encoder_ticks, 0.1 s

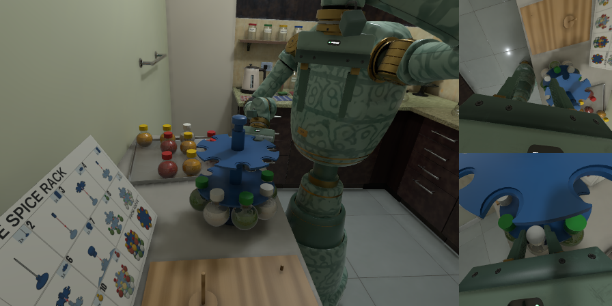R joints 36 13 -66 110 41 -75 -138, 402 105 127, 44 61 -66, 81 -58 0, 35. L joints 112 68 -86 98 156 -142 -45, 422 402 391, 1 0 -100, 75 -66 1, 60. Torso joints 417. Base. Camera 738 778 510, -33 -84 -42, -94 34 4
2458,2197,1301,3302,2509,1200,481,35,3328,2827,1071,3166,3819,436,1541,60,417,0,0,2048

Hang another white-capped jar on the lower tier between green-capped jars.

2446,2148,1284,3287,2474,1176,507,25,3329,2826,1071,3165,3819,436,1541,60,417,0,0,2048
